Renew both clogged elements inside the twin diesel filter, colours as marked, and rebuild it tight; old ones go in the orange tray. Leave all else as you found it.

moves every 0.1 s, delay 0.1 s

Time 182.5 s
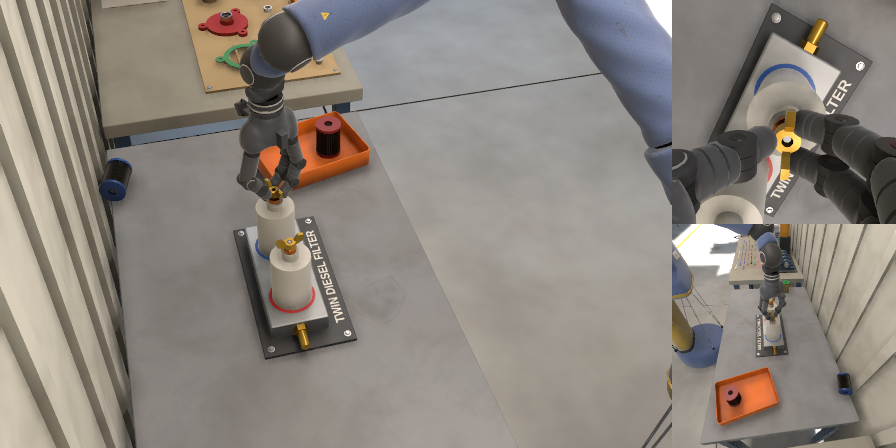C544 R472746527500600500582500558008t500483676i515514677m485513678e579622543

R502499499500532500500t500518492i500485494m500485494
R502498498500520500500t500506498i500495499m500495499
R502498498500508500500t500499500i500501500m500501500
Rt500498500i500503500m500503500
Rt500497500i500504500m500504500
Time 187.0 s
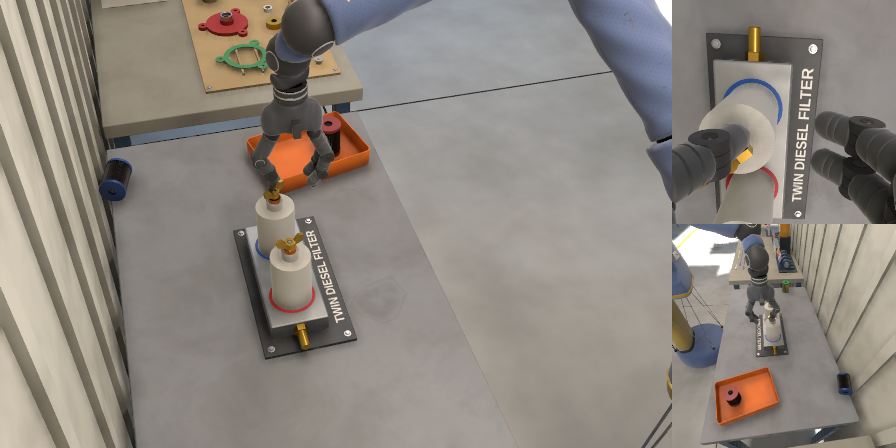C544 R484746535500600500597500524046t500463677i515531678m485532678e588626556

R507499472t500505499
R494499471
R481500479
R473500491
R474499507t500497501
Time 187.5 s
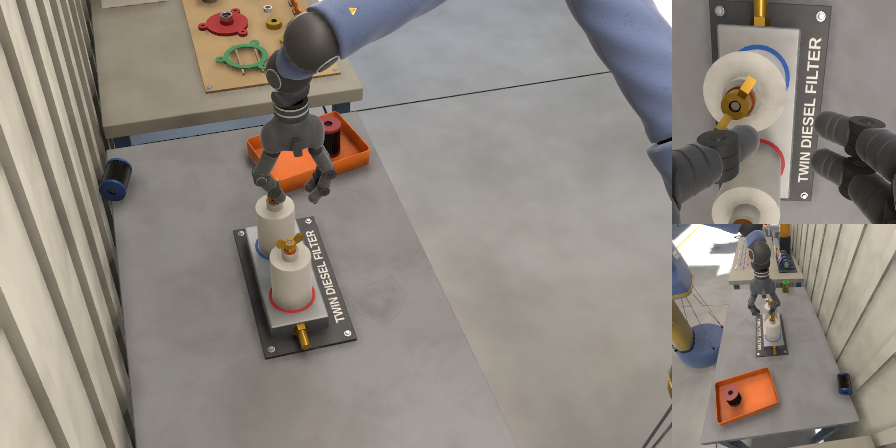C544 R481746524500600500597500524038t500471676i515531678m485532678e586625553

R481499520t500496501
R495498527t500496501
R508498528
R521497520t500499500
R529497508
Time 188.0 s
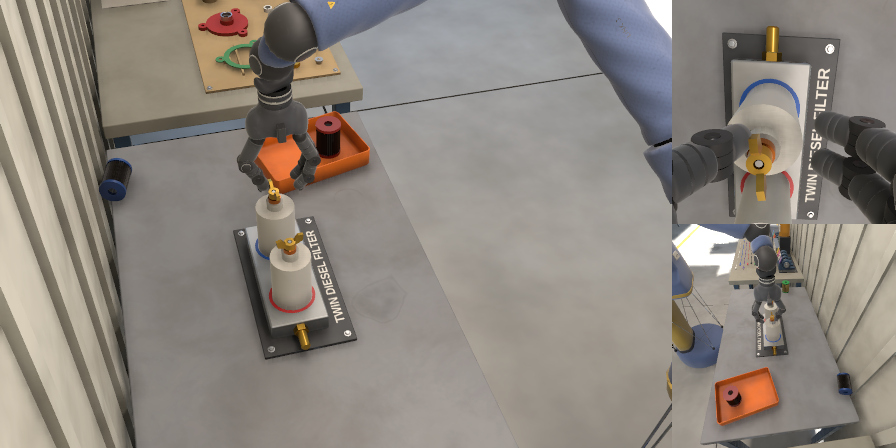C544 R477746535500600499597500524044t500465677i515531678m485532678e582626552

R529497493t500502499
R523498480t500503499
R509499472t500504499
R495499471t500504500
R482500478
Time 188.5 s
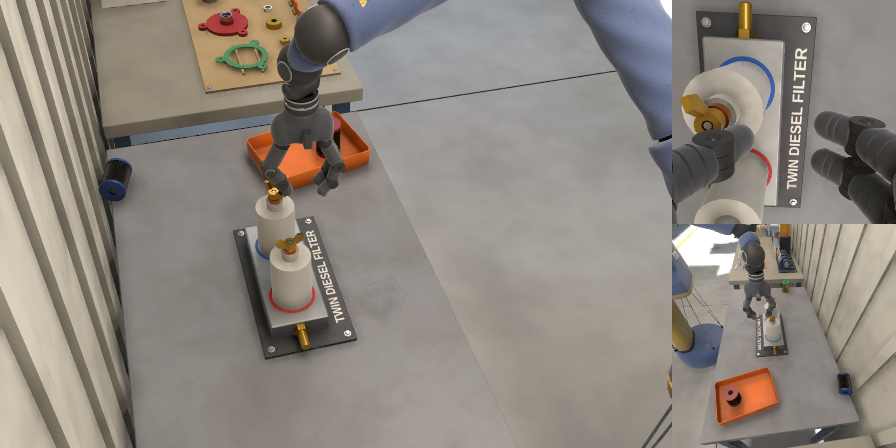C544 R487746528500600500597500524041t500468676i515531678m485532678e590625557

R474500489
R474500505t500497501
R479499518t500496501
R493498527t500495501
R504498527t500504500i500497500m500497500
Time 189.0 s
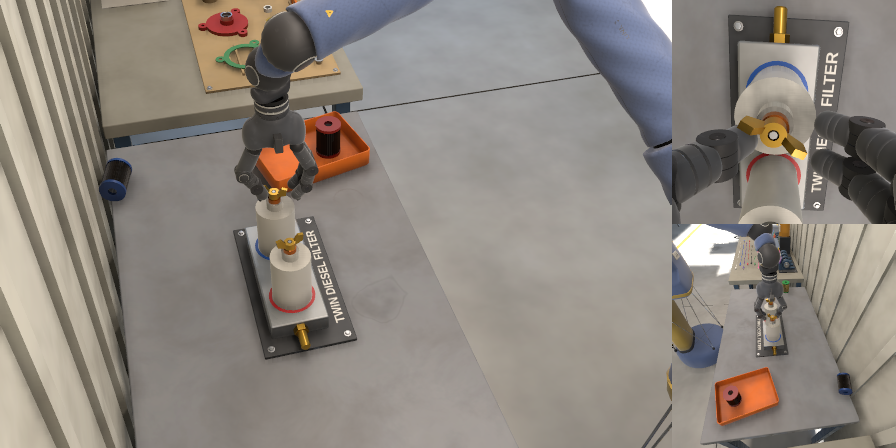C544 R474746529501600500597499524041t500468677i515531678m485532678e580626549

R504499510t500501500i500494501m500494501
R498501492t500510497i500496499m500496499
R495502483t500519494i500491497m500491497e486507494
R495501483t500528490i500483494m500482494
R498500490t500524490i500482494m500482494
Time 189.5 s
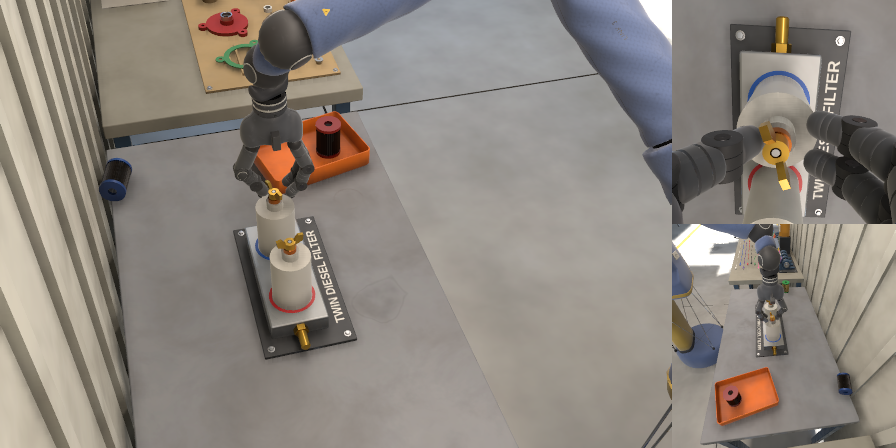C544 R473747529500600500597500524024t500477674i515524676m485524676e579627550

Rt500519493i500485496m500485496
Rt500516494m500487496
Rt500517494m500486496
Rt500519492i500495499m500485495
Rm500485495
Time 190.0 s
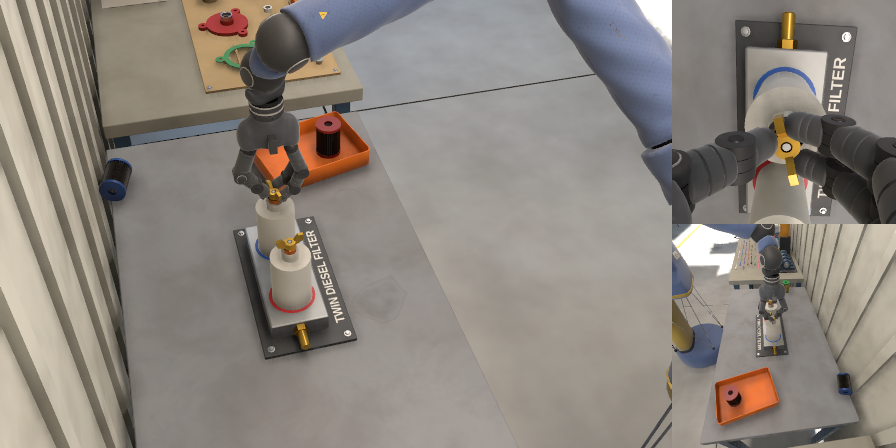C544 R472747528500600500597500524007t500484673i515510673m485517675e578627549

Rt500520491i500494498m500484494
hold
Rm500484494
hold
R504499498500507500500
R504499498500520500500
R504499498500528500500
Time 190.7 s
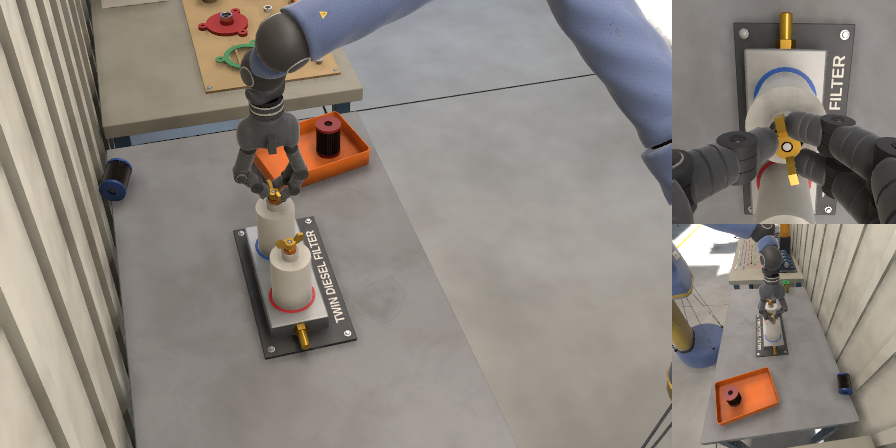C544 R472747528500600500599500516006t500485674i515509673m485517676e578628549

R504499498500531499500
R504499498500532499500
R503499497500532500500
R503498497500531500500
R503498497500531500500
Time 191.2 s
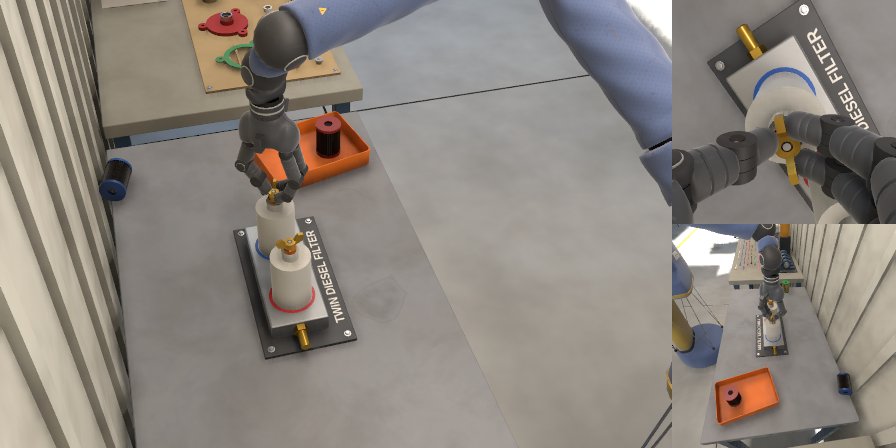C544 R473747528500600500591500460006t500484674i515509673m485517676e578633554

R502499497500532500500e495507502
R502499497500532500500e496501497
R502498497500532500500
R501498497500532500500e495508502
R501499497500532500500e496500496
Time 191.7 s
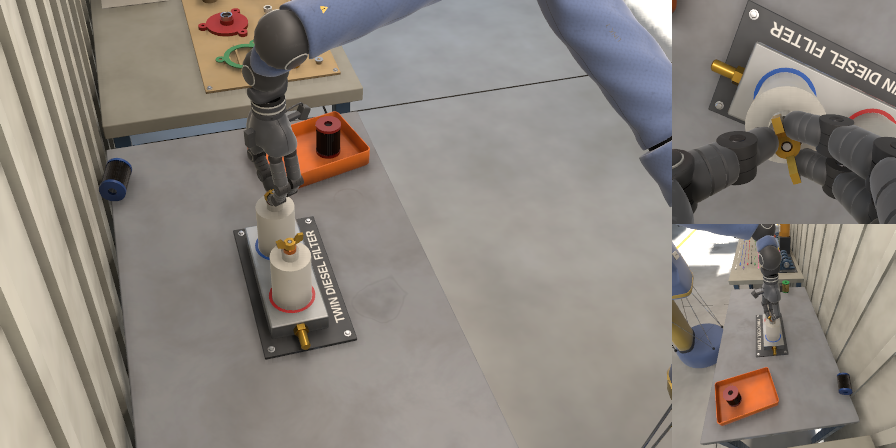C544 R473747528500600500554500416006t500484674i515508673m485518676e578636556

R501499497500532500500i500496499m500481493
R500499497500532500500
R500499497500532500500e495503499
R499499498500528500500e497495493
R499499497500520500500i500498499m500479491
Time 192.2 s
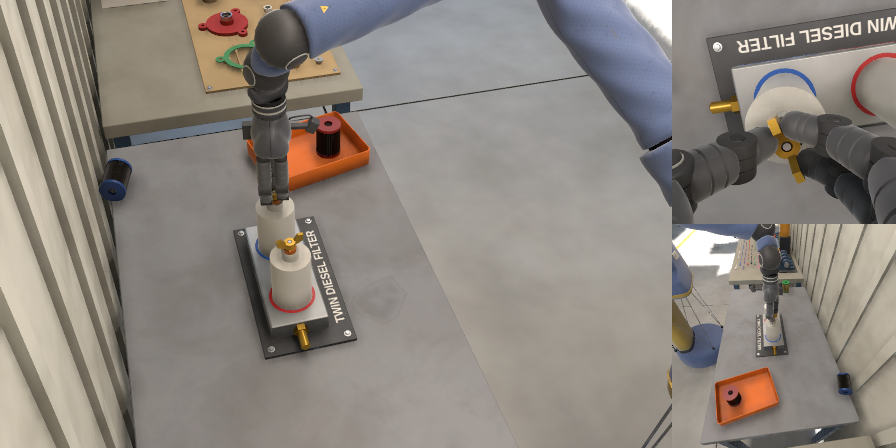C544 R473747528500600500500500400007t500484674i515507673m485520677e577636556

R499499498500514500500
R498500499500512501500i500501500m500478491
R501499500500499500500
Ri500497499m500479493
Rt500521490i500495498m500478492
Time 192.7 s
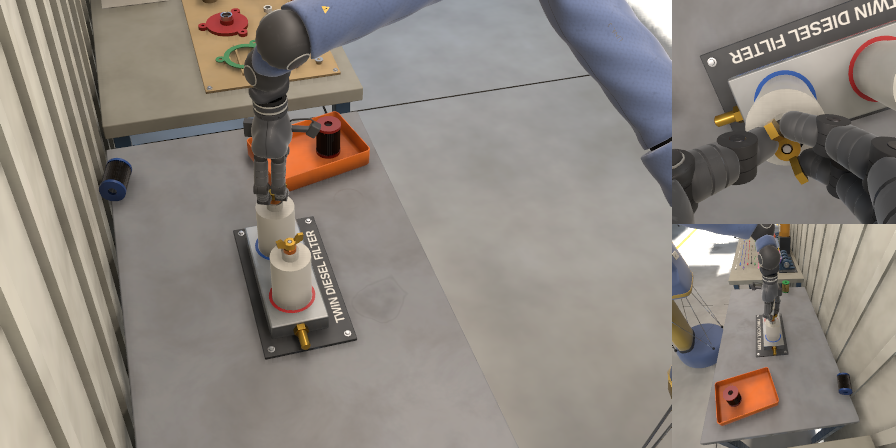C544 R474747528501600500489500401007t500485674i515506672m485522677e578635556

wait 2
R500498499t500518492i500498499m500481494
Rt500508497i500499500m500492498
R500497499t500499500i500501500m500501500
R500495499m500500499
R500487499t500499500i500502500m500501500
R501477498t500498499i500503500m500501499
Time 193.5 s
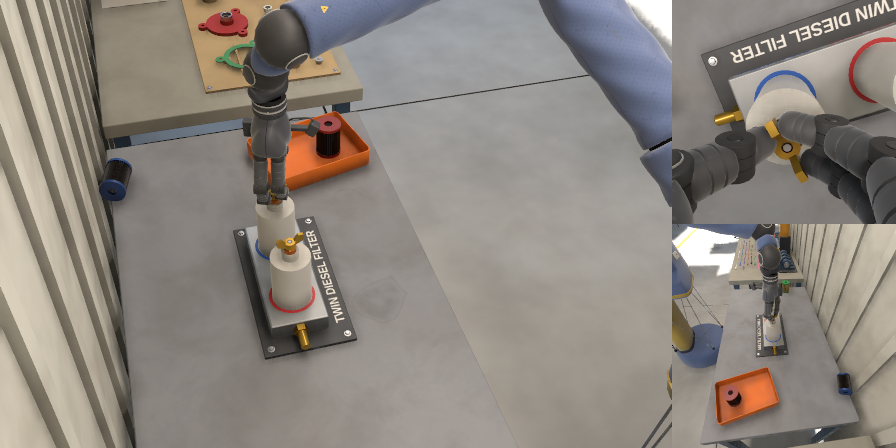C544 R474747528501600500488500401010t500483675i515506672m485524678e578635555

R506464497t500493500i500511502m500505500e508474483
R512455496t500483501i500523504m500515500e514468481
R523454492t500475502i500530505m500522501e521474492
R533461490t500478502i500529504
R538468489t500485501m500509500
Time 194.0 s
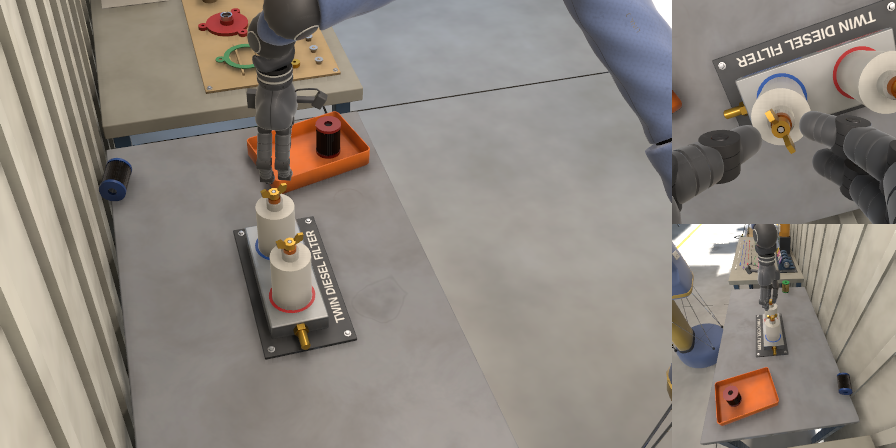C544 R479728526500600500487500401040t500468676i515525676m485537678e586622550

R538474488i500511501
R529481490
R520487493e512490496
R510494496e505491493
hold
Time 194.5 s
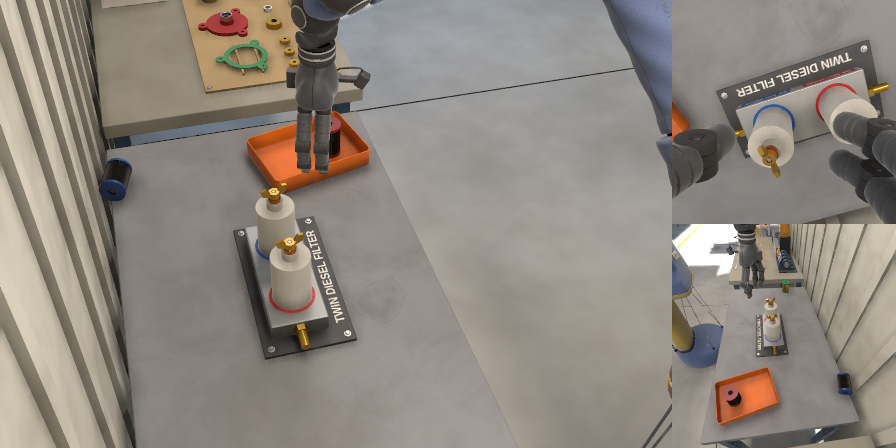C544 R495716521500600500487500401069t500453677i515545678m485546678e600615553

hold
R502499500
hold
hold
hold
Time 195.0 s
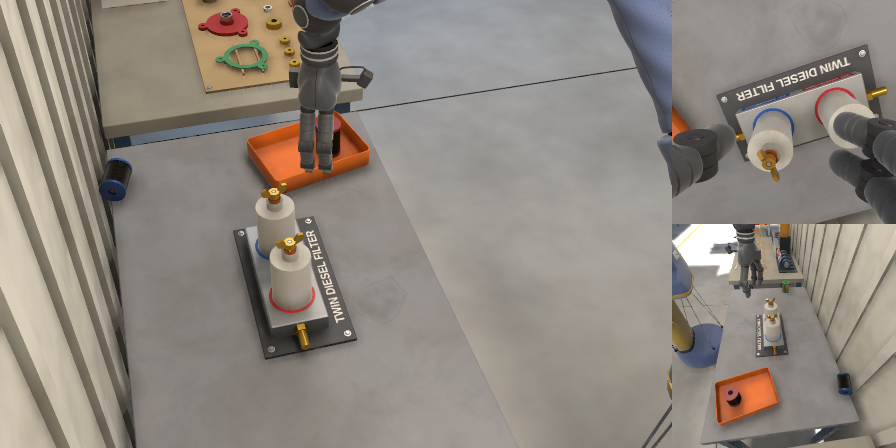C544 R496716521501600500487500401070t500453677i515545678m485546678e601613552

R502498498
hold
hold
hold
R492504506500500502500t500492500i500509500m500508500
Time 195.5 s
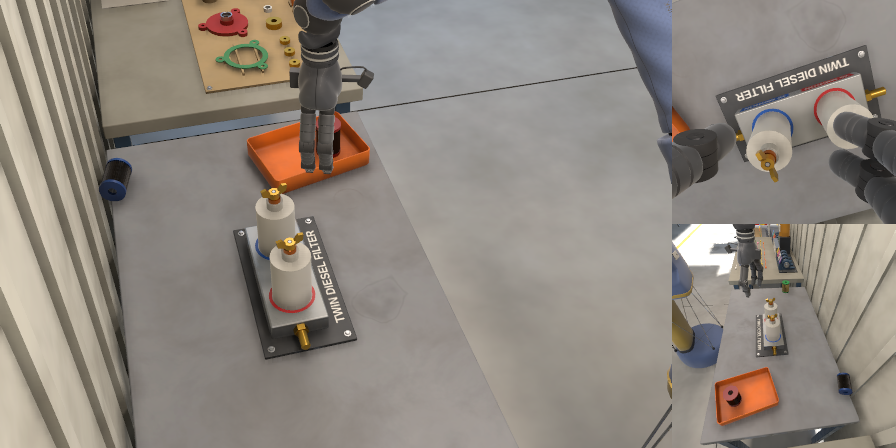C544 R496716521501600500487500401070t500453677i515545678m485546678e601613552

R482510512501499505500t500485500i500515500m500515500
R478513515501499506500
R478513514501499506500
R477513514500499506500m500503500
R476513516501500507500
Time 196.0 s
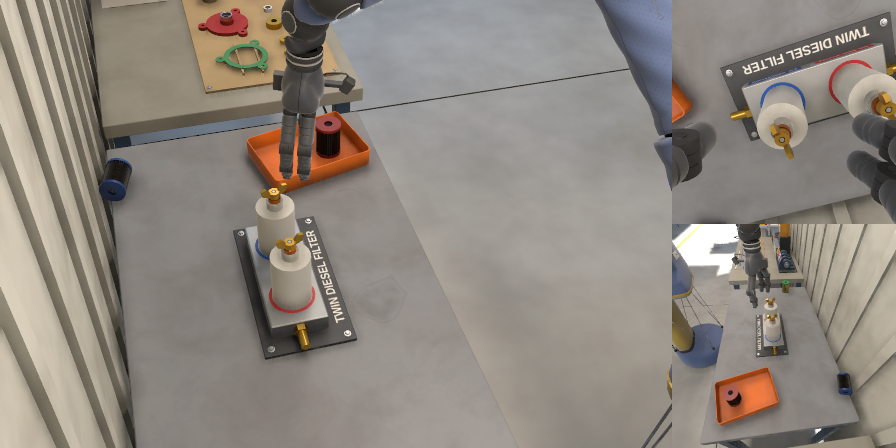C544 R483723528492600501489500401098t500439677i515559678m485560678e597619556

R474514517501499507500
R473515517501499508500
R471516518501499508500
R469517520501499508500
R468518521501499509500
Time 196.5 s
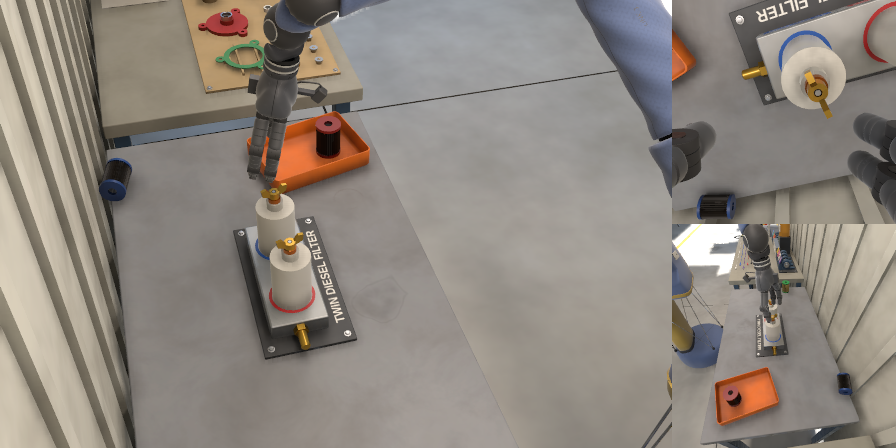C544 R467733538480598502491500400099t500439677i515560678m485560678e591628560

R467519521500499510500
R466519522500499510500
R465520523501499510500
R464520523501499510500
R464520522501498510500e485526507
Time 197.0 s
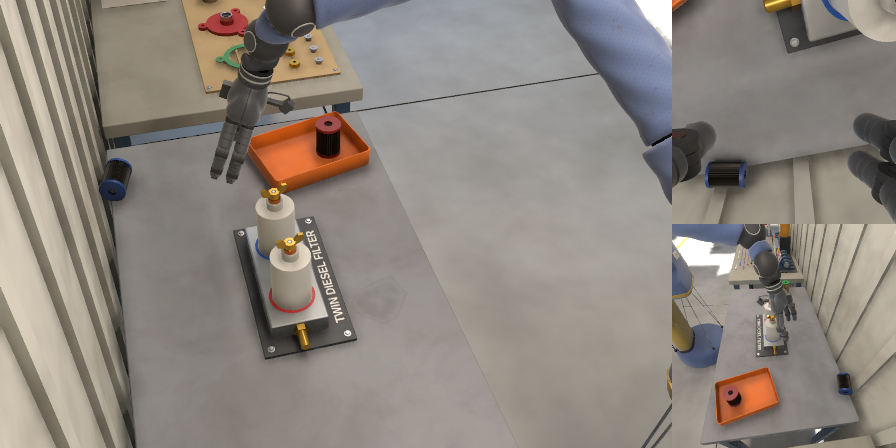C544 R449743550466594502493499400099t500439677i515560678m485560678e586638565

R464520522501498510500
R465519522501499510500
R465519523500499510500
R466519522500499510500
R467519521500499509500
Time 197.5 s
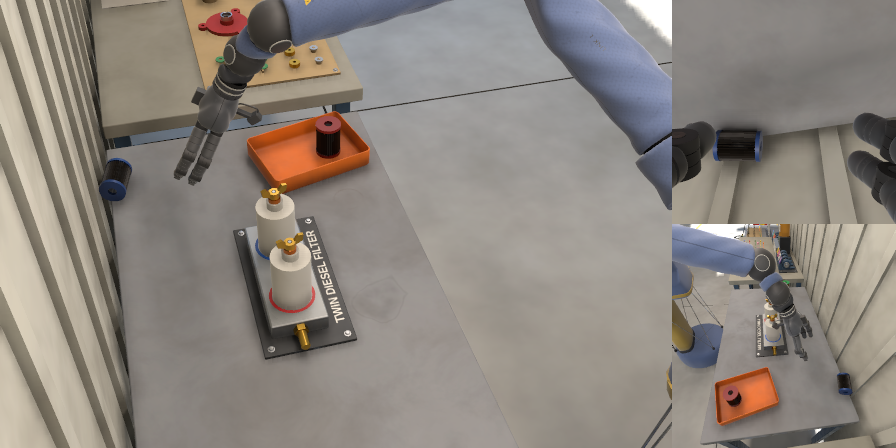C544 R428755562452588501495499400099t500438677i515560678m485560678e578651568

R469517520501499509500
R471516519501499509500
R472515518500499509500
R473515517500499508500
R475514516500499508500
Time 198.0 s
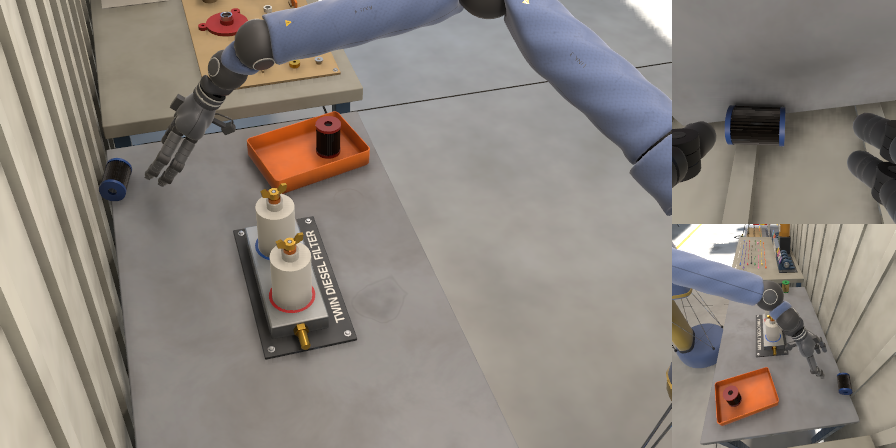C544 R411765573440580501498499400099t500438677i515560678m485560678e571665569

R476513515500499507500
R477512514500499507500
R478511513500499507500
R481510513500500506500
R489505507500500504500
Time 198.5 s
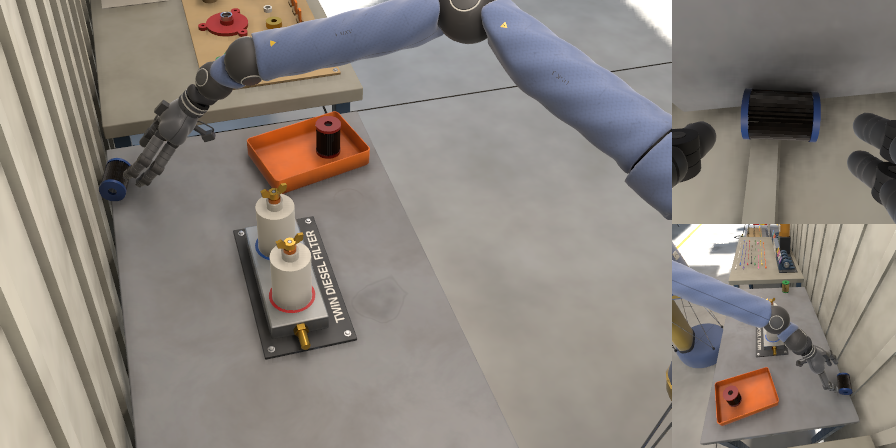C544 R397773582432573500500499400099t500438677i515560678m485560678e563676566

R497500501
hold
hold
hold
hold
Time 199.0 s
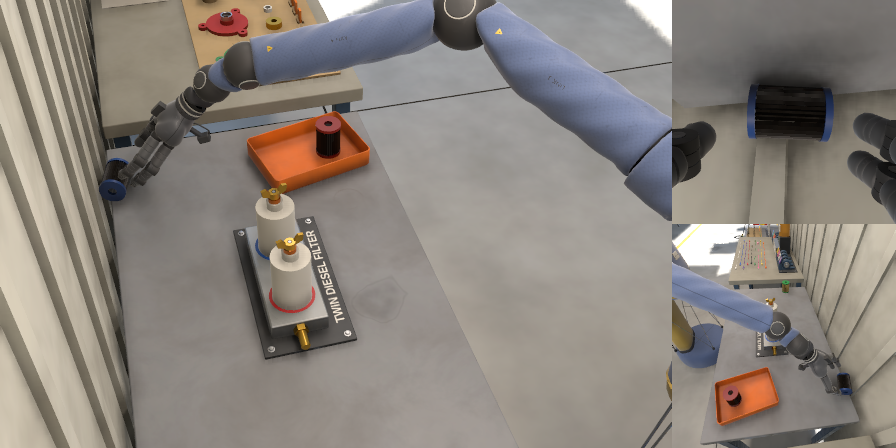C544 R395774583430572500500499400099t500438677i515560678m485560678e561678565

hold
R501497499
hold
hold
hold
R499501499
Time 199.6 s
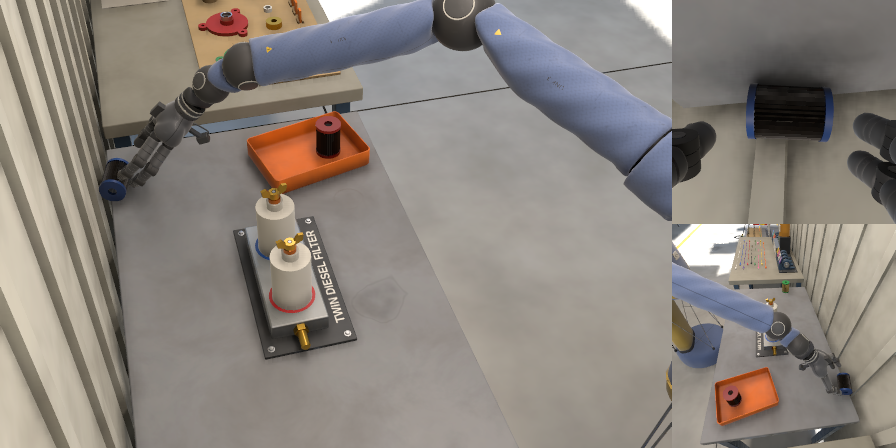C544 R394775583430572500500499400099t500438677i515560678m485560678e560679565

R496504499
R494507498
R493508498
R492508498
R492508498
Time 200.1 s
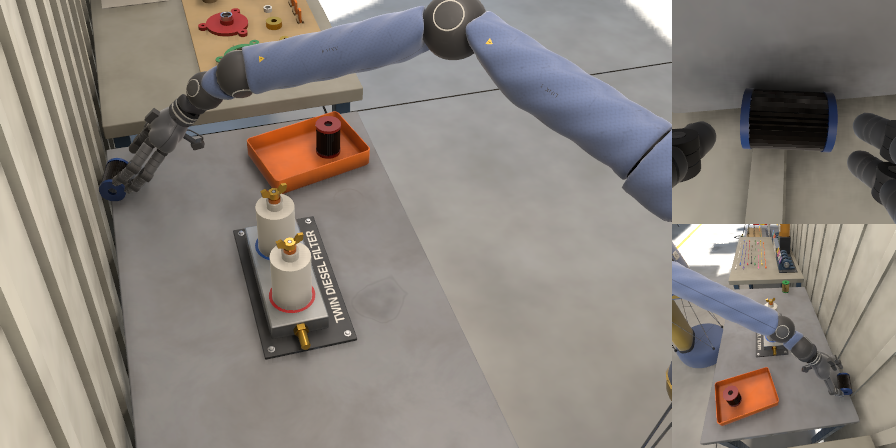C544 R390779582430572499500499400099t500438677i515560678m485560678e556681562

R492508498
R493507498
R494506498
R495504498t500506500i500496500m500496500
R498503498t500514500i500488500m500488500
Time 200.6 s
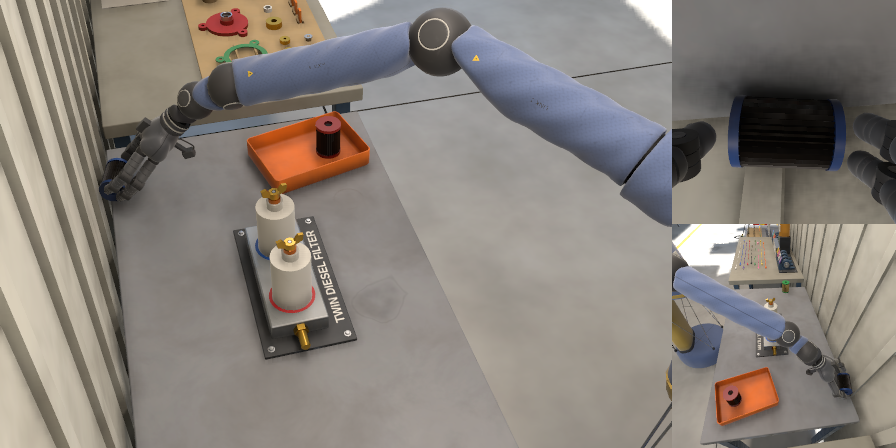C544 R385784582430572500500499400099t500439677i515560678m485560678e550686556

R500500499t500513500
R501498500t500508500i500488500m500488500
Rt500504500i500488500m500488500
Rt500502500i500499500m500498500
Rt500509499i500497499m500497499
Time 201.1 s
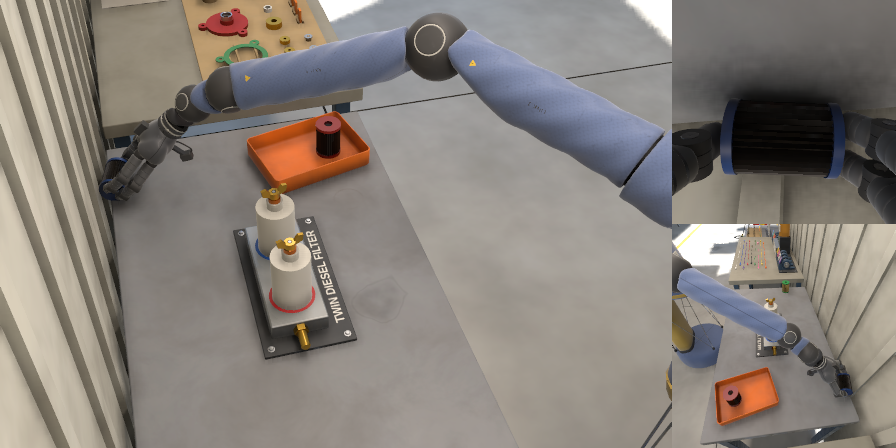C544 R384785582430572500500499400076t500448677i515547679m485547679e549687555

Rt500516498i500494499m500494499
Rt500516498i500491499m500491499
Rt500516498i500488499m500488499
R503496499t500515498
hold
hold
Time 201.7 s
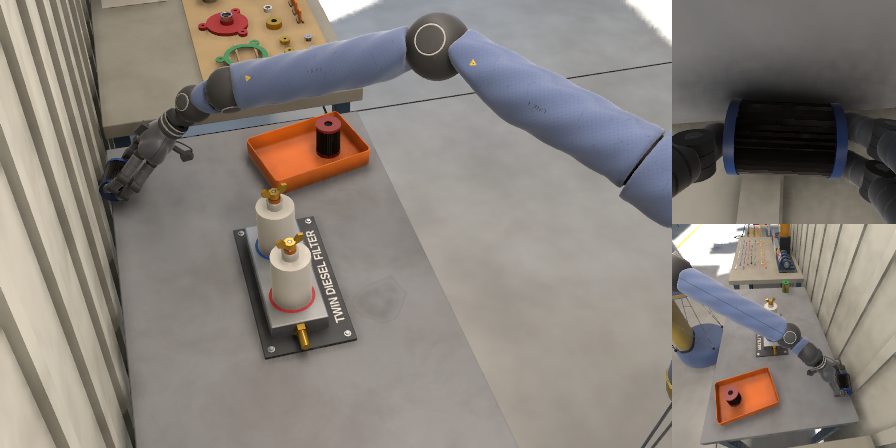C544 R384785582430572500500499400075t500451677i515549678m485549678e549687555

R502496500
hold
R504494499
R508489500500500499500
R513483501
R515479500500500498500
R516479500
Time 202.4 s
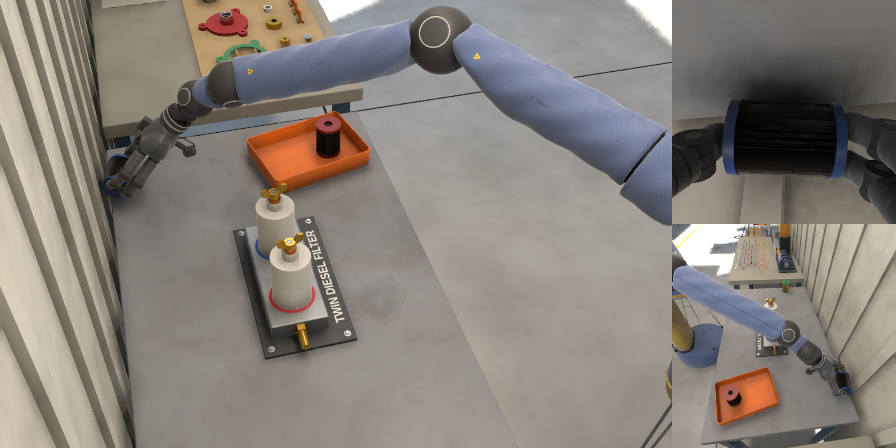C544 R387782582431572500500499400075t500451677i515549678m485549678e552684557

R515479500500500498500
R514481501500500497500
R513482501
R516485502500499497500
R524489505500497494500
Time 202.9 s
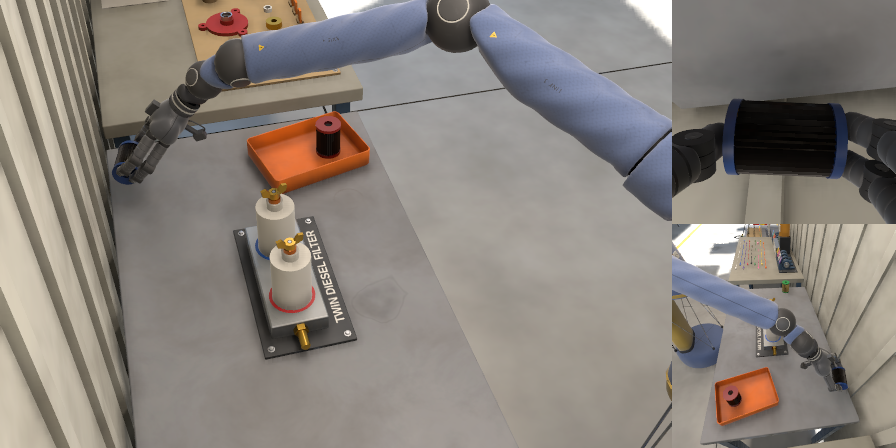C544 R394773582434575500500499400075t500451677i515549678m485549678e558677562

R531490508501495492500
R535490509501494491500
R537489510501494490500
R540489511501494488500
R544489512502493487500
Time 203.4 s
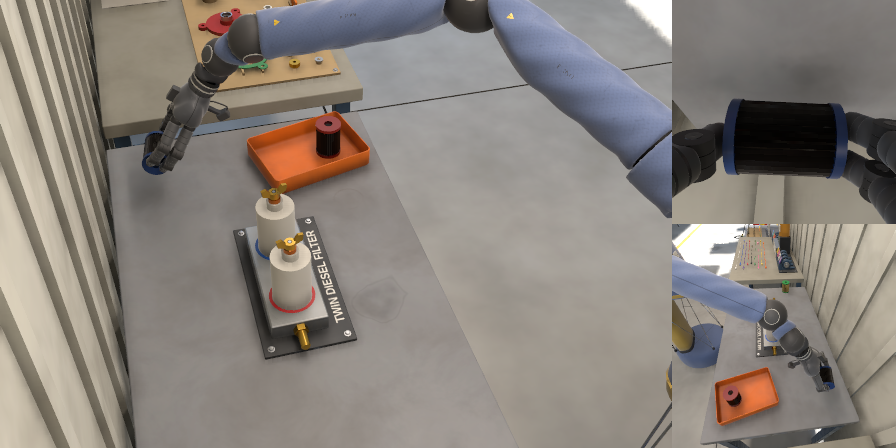C544 R410769587445583495508500400075t500451677i515549678m485549678e566669567

R547488512502493487500e503480493
R548488513502493487500e501478490
R548488513503492486500e499480488
R547488512503492486500e497481486
R545489511504493487500
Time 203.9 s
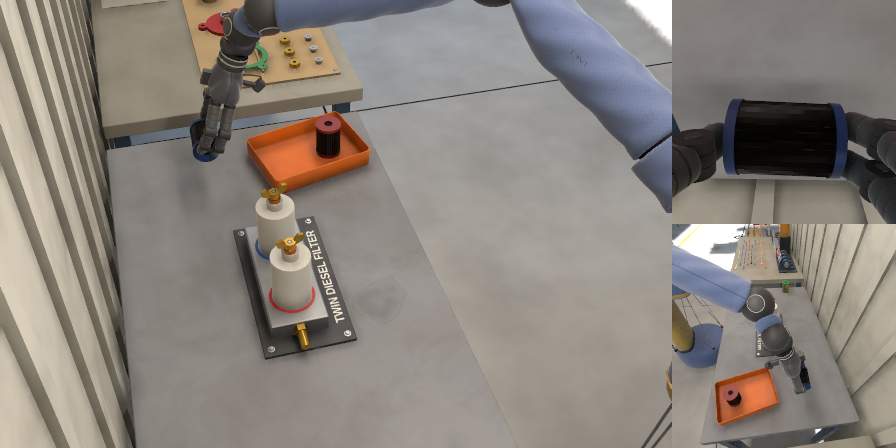C544 R435765594466594492522500402075t500451677i515549678m485549678e572656566

R542490510504494488500
R538490509503494489500
R535492508503494490500
R532492508503495491500
R527496507503496492500
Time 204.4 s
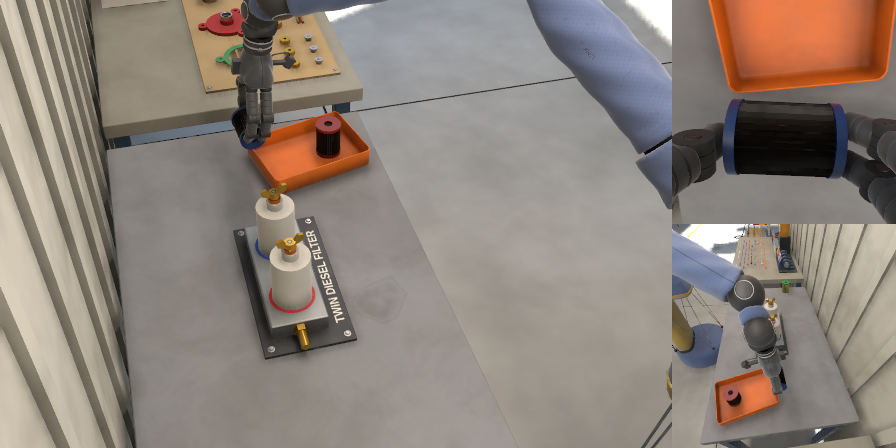C544 R459761600488599496534500406075t500451677i515549678m485549678e575642559

R522505505503497494500
R518512504502497496500
R519515504501497496500
R519515505502498496500
R517513504502498496500
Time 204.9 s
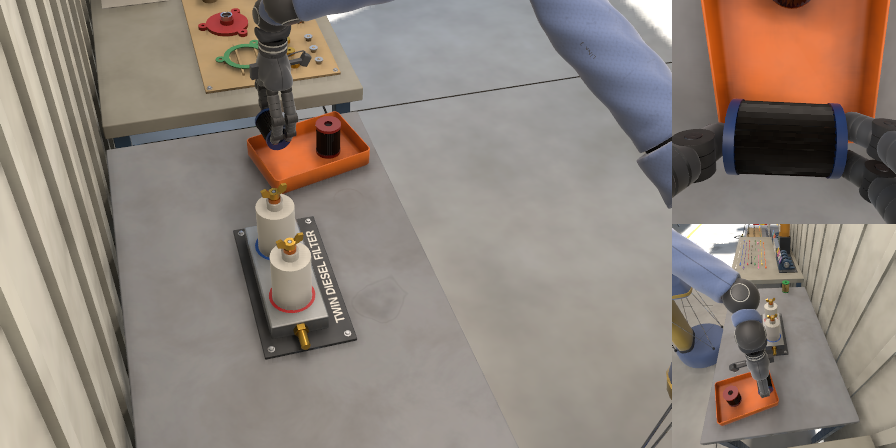C544 R469766603497600498539500408075t500451677i515549678m485549678e575641558

R513512501
R508512501501499499500
R504513501
R502515500500500500500
R503515499
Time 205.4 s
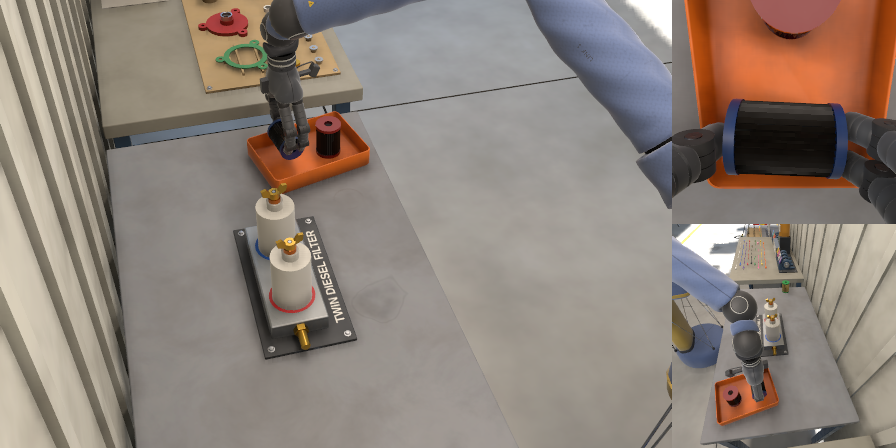C544 R475774604500600500541500409075t500451677i515549678m485549678e574643559

R503514500
R502510500
R501505499
R501502498
R502501499
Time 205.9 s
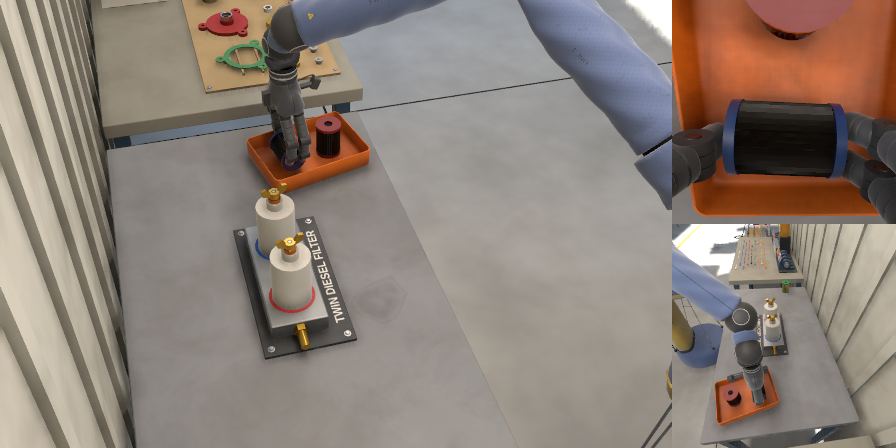C544 R475782604501600500541500409075t500451677i515549678m485549678e573647561

R502501499t500508499i500494499m500494499
Rt500501500i500499500m500499500
Rt500498500i500502500m500502500
Rt500497500i500503500m500503500
Rt500497500i500504500m500504500
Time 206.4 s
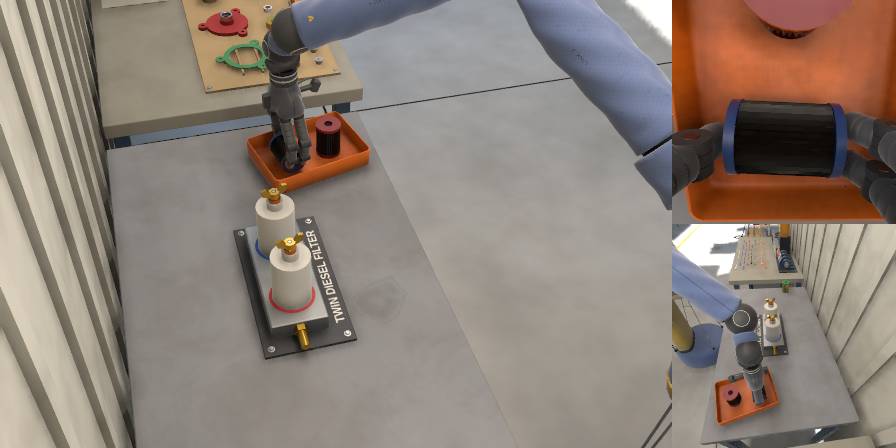C544 R475783604501600500541500409078t500449677i515550678m485550678e573648561

Rt500492500i500507500m500507500
Rt500493500i500505500m500505500
Rt500495500m500503500
hold
hold
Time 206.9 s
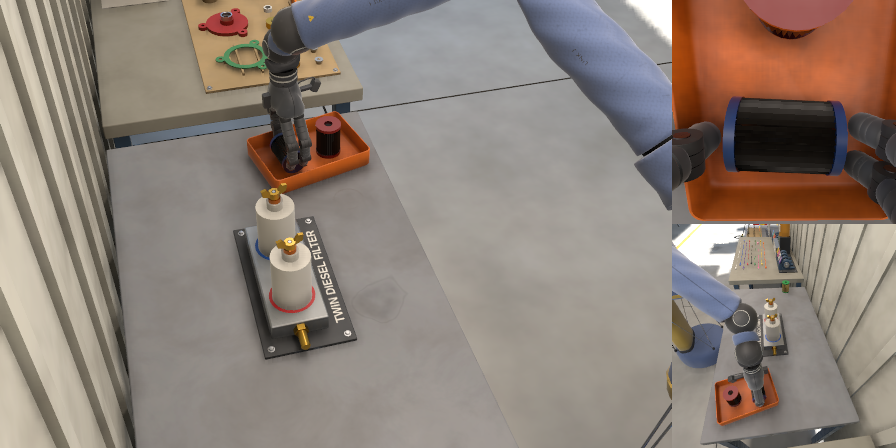C544 R475783604501600500541500409092t500442677i515556678m485556678e573648561

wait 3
R501498500
R501499500
hold
hold
R501498499
hold
R501497499
R502490499
R502483499
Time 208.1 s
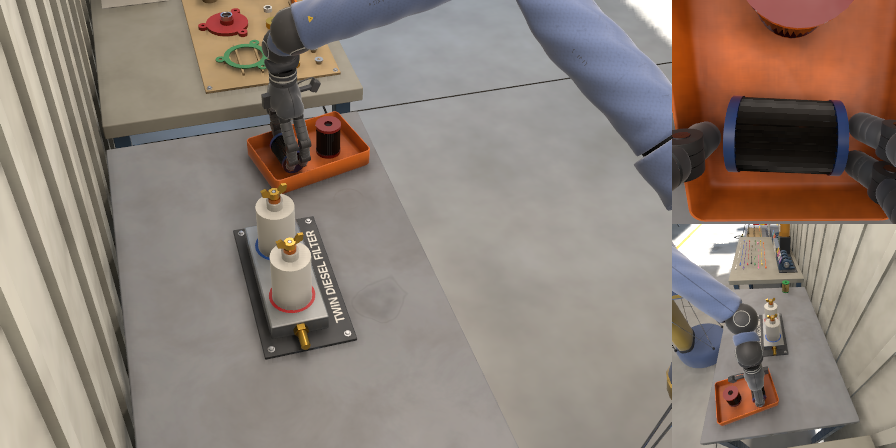C544 R475783604501600500541500409092t500442677i515556678m485556678e573648561

R501477499
R501474499
R501473500
R502474500
R501476499
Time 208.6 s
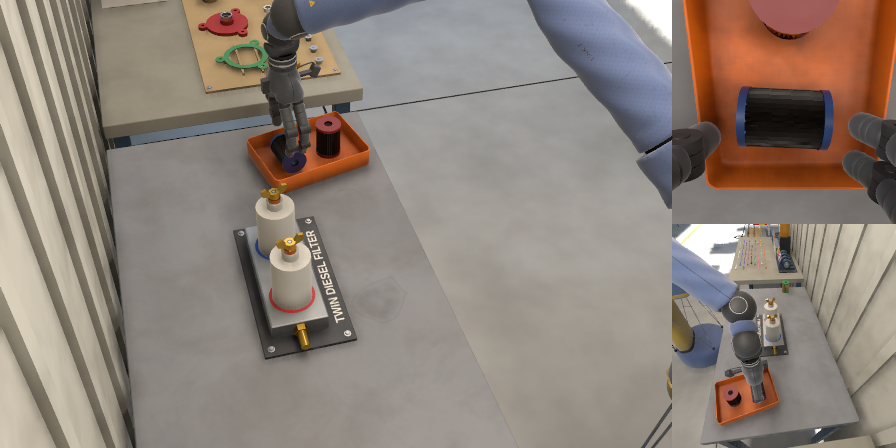C544 R475772604500600500541500409092t500442677i515556678m485556678e575642559

R501478499
R504479497
R508476495
R511471493
R512468492
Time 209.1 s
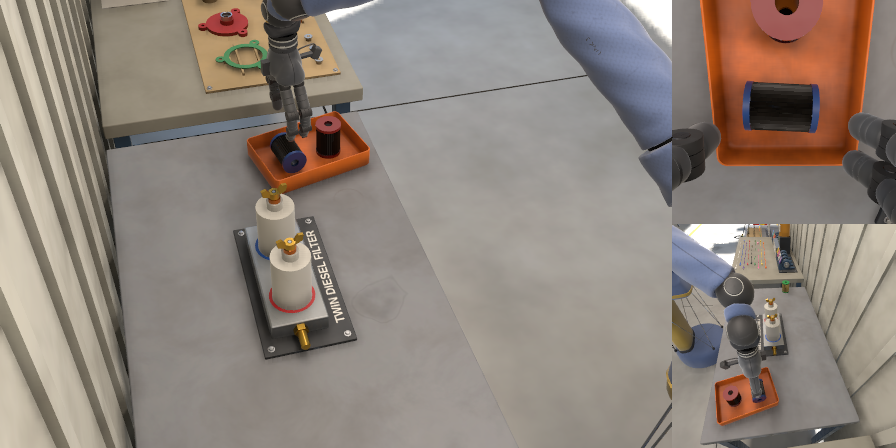C544 R476760603500600500541500409092t500442677i515556678m485556678e578635556

R511467492
R511468492
R510470493
R509476494
R506485496
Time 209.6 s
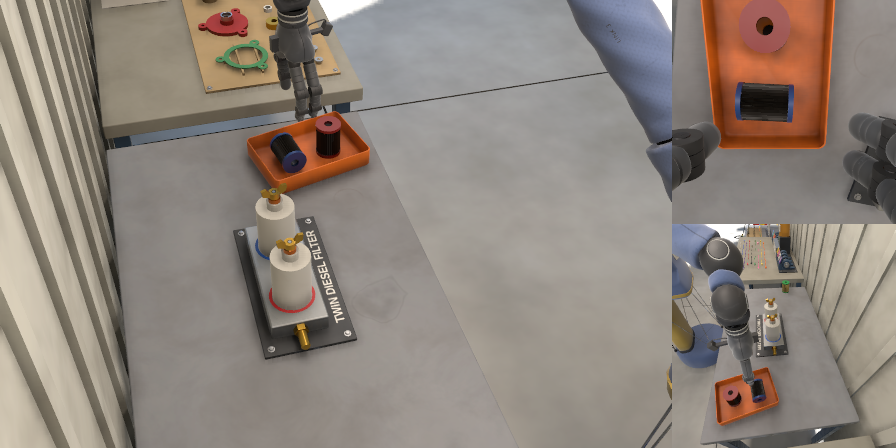C544 R482744599500600500541500409092t500442677i515556678m485556678e586624553

hold
hold
hold
hold
hold
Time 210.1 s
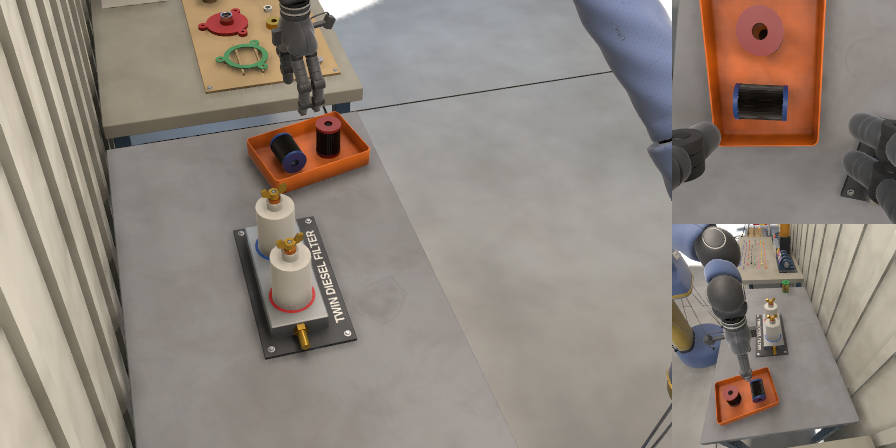C544 R483741599501600500541500409092t500442677i515556678m485556678e587622551

hold
hold
hold
hold
hold
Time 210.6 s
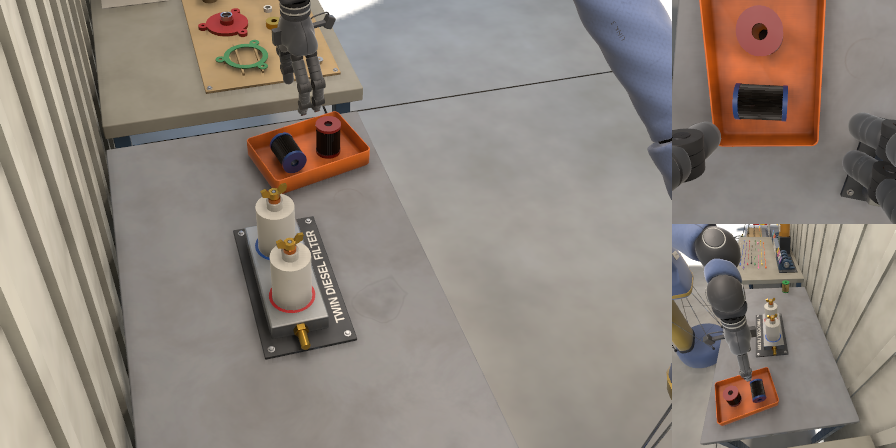C544 R483741599501600500541500409092t500442677i515556678m485556678e587622551

hold
hold
hold
hold
hold
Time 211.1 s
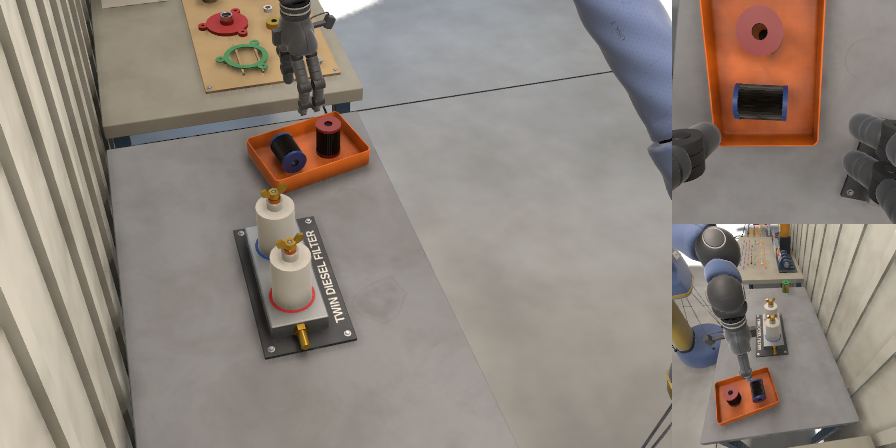C544 R483741599501600500541500409092t500442677i515556678m485556678e587622551

done
